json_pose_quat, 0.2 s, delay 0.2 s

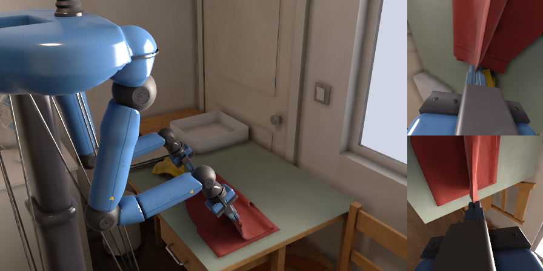R 382 -283 136, 51 -9 -85, 85 -11 52, 3. L 540 134 90, 51 -9 -85, -82 23 -52, 3. Base. Camera -427 -1080 949, 59 69 -41, 75 -66 -2
{"right": {"position": [0.382, -0.283, 0.136], "rotation": [0.209, 0.727, 0.632, 0.171], "gripper": 0.003}, "left": {"position": [0.540, 0.134, 0.090], "rotation": [0.181, -0.588, 0.763, -0.199], "gripper": 0.003}, "base": [0.000, 0.000, 0.000]}

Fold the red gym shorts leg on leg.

{"right": {"position": [0.374, -0.282, 0.125], "rotation": [0.215, 0.725, 0.630, 0.176], "gripper": 0.005}, "left": {"position": [0.538, 0.134, 0.086], "rotation": [0.186, -0.586, 0.763, -0.201], "gripper": 0.002}}
